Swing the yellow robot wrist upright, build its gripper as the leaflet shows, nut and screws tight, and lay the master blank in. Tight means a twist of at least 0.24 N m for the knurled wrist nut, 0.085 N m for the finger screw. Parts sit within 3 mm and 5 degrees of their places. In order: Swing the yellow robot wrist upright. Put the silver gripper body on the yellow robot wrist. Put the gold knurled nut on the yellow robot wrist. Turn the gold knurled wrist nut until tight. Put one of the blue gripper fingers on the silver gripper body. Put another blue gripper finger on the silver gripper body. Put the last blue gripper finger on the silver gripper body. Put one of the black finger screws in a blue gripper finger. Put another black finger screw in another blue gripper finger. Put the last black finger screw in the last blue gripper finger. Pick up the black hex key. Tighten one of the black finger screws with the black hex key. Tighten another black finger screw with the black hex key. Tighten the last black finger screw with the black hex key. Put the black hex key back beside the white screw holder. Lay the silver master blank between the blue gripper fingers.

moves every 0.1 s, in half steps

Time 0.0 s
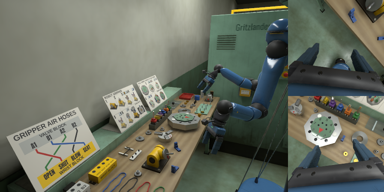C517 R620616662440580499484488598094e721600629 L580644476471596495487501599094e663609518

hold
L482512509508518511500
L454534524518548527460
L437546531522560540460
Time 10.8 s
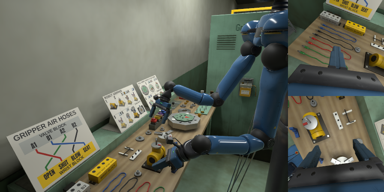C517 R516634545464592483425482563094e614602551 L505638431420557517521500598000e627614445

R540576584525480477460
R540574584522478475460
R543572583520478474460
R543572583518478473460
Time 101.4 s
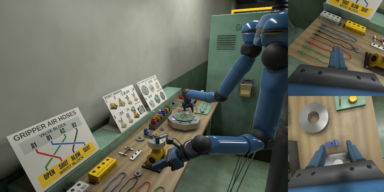C517 R598669671523587544589500455059e633604583 L505639431420557517521500598000e627614446

R511550523
R509538518
R506530514
R506524510
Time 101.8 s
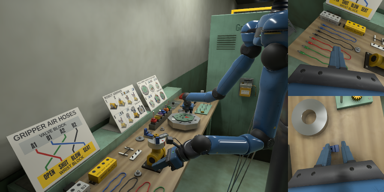C517 R600678675523587544589499455032e631601588 L505639431420557517521500598000e627614446

R504512505
R502504501
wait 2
R500498500500500500468
hold
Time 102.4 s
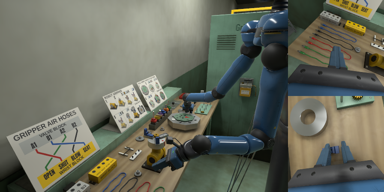C517 R600679676523587544589499455032e631601589 L505639431420557517521500598000e627614446

hold
hold
hold
hold
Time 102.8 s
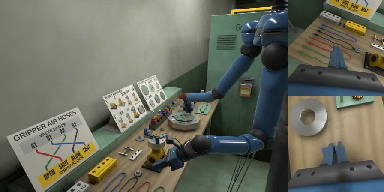C517 R600679676523587544589499455012e631601589 L505639431420557517521500598000e627614446

hold
hold
R500488500
R500470500
R500448500
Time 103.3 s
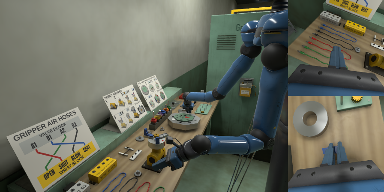C517 R600675676523587544589499455012e632601588 L505639431420557517521500598000e627614446

R501430498502498501500
R502410492501486503500
R498398481503472504500
R482408452503466504500
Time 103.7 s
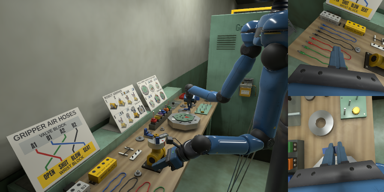C517 R600655673514586548595502468012e637606581 L505639431420557517521500598000e627614446

R463430423503468504500
R450450405504472502500
R444464398502474501500
R443474397502478501500
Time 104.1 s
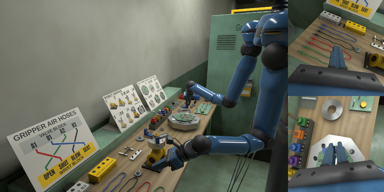C517 R589644652502586552599504489012e642611567 L505639431420557517521500598000e627614446

R442480394502480501500
R442484394500480500500
R444486395499482502500
R443488392499484502500
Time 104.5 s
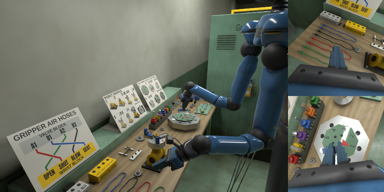C517 R577641629495585552600505503012e646612559 L505639431420557517521500598000e627614446

R443490392500484500500
R443492392500484500500
R443490392500484500500
R444490390500484500500
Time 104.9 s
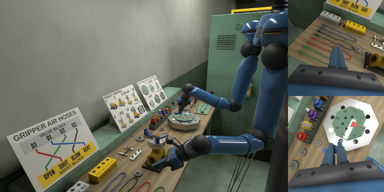C517 R565639605489585552599504515012e645613555 L505639431420557517521500598000e627614446

R444490390500484500500
R444490390498484499500
R444488390498486499500
R445486389500486500500
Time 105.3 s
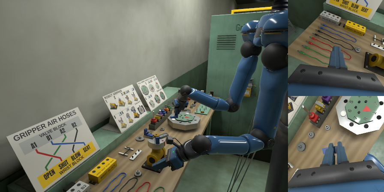C517 R553636581484585550597503525012e639612551 L505639431420557517521500598000e627614446

R447488388499486497500
R449486389499486497500
R447482388498484499500
R450482387498484499500
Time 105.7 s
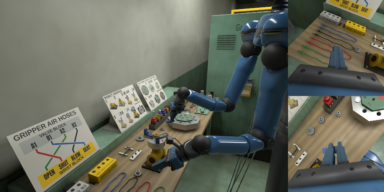C517 R542633557480585548593502536012e629609545 L505639431420557517521500598000e627614446

R452482388498484499500
R454482387498484499500
R454482387498484499500
R456488388497484496500
